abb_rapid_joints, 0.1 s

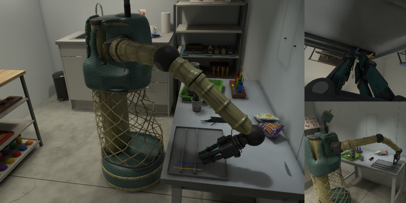R joints 103 34 19 54 -51 -105 -17, 719 -617 55, -79 -19 -58, 23 -97 0, 11. Torso joints 592. Base. Camera 874 -1502 778, -37 82 -45, 92 39 -4
MoveAbsJ [102.9,33.8,19.5,54.0,-51.0,-105.1,-16.8], vmax, fine, tool0;
g_MoveTo 11.0;
Set_torso [592.0];
Set_base [0.0,0.0,0.0];

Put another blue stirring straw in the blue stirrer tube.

MoveAbsJ [102.5,34.0,19.3,54.7,-50.9,-104.1,-16.4], vmax, fine, tool0;
